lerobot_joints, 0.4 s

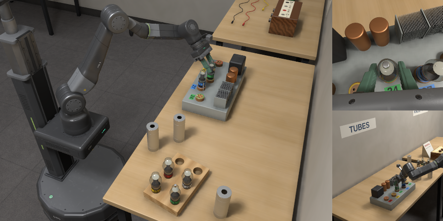R joints -51 44 62 -39 60 77, 622 412 138, 62 -12 -78, -18 -98 1, 37. Torso joints 295. Base. Camera 939 -893 1029, -30 69 -66, 92 39 -1
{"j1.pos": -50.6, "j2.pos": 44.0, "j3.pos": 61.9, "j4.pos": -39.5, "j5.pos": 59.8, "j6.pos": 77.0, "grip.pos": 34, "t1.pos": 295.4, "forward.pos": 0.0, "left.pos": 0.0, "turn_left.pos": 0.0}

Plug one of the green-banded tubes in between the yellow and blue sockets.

{"j1.pos": -50.6, "j2.pos": 43.9, "j3.pos": 62.0, "j4.pos": -39.5, "j5.pos": 59.8, "j6.pos": 76.9, "grip.pos": 61, "t1.pos": 295.7, "forward.pos": 0.1, "left.pos": -0.1, "turn_left.pos": 0.0}
